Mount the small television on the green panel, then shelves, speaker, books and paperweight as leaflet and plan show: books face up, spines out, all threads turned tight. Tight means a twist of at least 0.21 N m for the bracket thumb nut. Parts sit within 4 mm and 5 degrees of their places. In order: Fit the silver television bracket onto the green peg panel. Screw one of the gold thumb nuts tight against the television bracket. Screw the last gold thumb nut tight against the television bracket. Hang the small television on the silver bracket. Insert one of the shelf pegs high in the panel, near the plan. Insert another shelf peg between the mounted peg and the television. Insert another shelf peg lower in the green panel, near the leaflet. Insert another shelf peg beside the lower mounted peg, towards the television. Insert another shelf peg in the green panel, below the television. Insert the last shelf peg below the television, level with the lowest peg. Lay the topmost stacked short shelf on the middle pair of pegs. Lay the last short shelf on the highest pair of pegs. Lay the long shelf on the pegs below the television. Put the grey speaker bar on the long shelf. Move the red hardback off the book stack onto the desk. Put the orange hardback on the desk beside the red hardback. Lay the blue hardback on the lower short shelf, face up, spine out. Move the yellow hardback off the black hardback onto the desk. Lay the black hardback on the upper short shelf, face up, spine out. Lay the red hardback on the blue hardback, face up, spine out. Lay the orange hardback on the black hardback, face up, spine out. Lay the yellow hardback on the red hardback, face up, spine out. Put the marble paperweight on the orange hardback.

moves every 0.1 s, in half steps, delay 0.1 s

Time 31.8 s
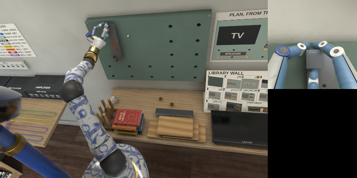C547 R435638504545455577586546477007t500487647i510504647m494508642e414639379

R503500501t500502500i500503500
Rt500503500i501504500
Rt500504499i500505499
Rt500507497i498506498
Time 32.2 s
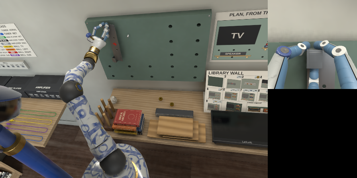C547 R435638504545455577586546477009t500486648i512505647m495509642e413639379

Rt500509496i495506498
R502496499502498499500t500511494i492505498
R502496499502496499500
hold
R502498499501498497500t500501499i497497500
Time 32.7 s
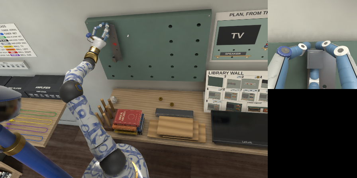C547 R435638504544455578586547478010t500488647i512508647m495510642e413639379

R501498502501496497500i495495499
Rt500503498i493493498
R502496499502496499500t500506497i490495497
Rt500509495i488498496
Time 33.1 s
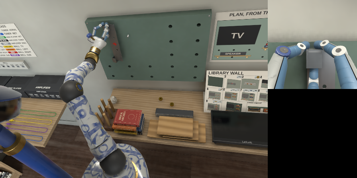C547 R435638504542454578586546480009t500485648i512504648m495508642e413639379

Rt500512494i488502496
R500498500501498497500
R500498500501496497500
Rt500503500i500504499
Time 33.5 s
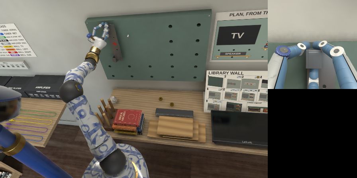C547 R435638504541454579587546482007t500486647i510503647m495508642e413638378

R503498501502496499500t500505499i502507499
Rt500507498i503509499
R502498499502496499500t500509496i500510498
R499498498t500511494i496508498
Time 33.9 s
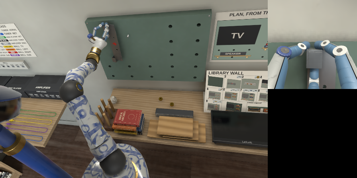C547 R435638504539454580587546484010t500486648i514507647m496509642e414638378

Rt500512493i491503498
R502498499499498498500
R502498499499496498500
R502496499502496499500
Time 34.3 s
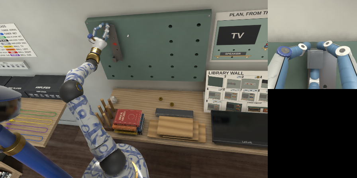C547 R435638504537454580588546486011t500488647i514511647m495510642e414637377

R501496502502496499500
hold
R502496499502498499500
R502498499502496499500
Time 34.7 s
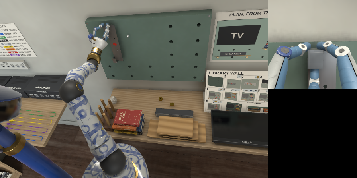C547 R435638504536454581588546488011t500488647i513511647m495510642e415636377

R500498500501496497500
hold
R500498500502498499500
R502498499502496499500
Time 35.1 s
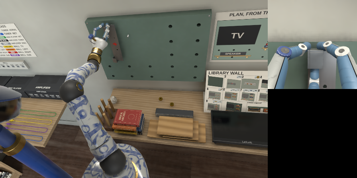C547 R434638503534454582588546489011t500488647i513511647m495510642e415636377

hold
R503496501502496499500
hold
R500496500502496499500
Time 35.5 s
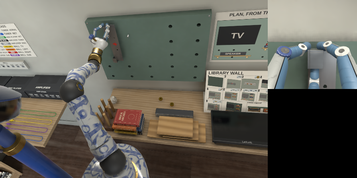C547 R434638503532453583589546492011t500488647i513511647m495510642e416635376

hold
R502498499501498497500
R500498500501496497500
hold
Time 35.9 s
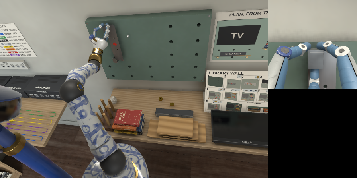C547 R434638503530453583589545493011t500488647i513511647m495510642e416635376

R503496501502498499500
R500496500502496499500
R500496500
R500496500502498499500
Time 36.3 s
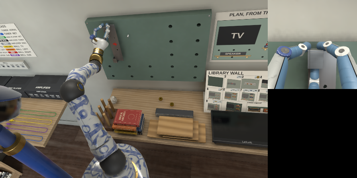C547 R434638503528453584589545496011t500488647i513511647m495510642e417634376

R500498500502496499500
hold
R502498499502496499500
hold
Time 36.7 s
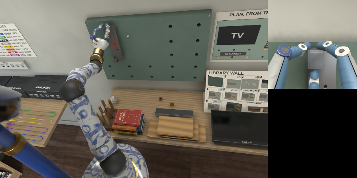C547 R434638503526453584589545497011t500488647i513511647m495510642e417634376

R501496502502498499500
R500496500502496499500
hold
R500496500503498497500
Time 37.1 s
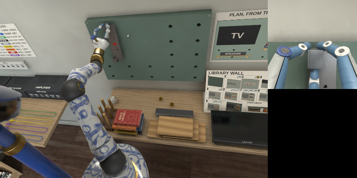C547 R434638503524453585589545500011t500488647i513511647m495510642e418634375

R500496500503496497500
R500498500502496499500
hold
R501496502502498499500
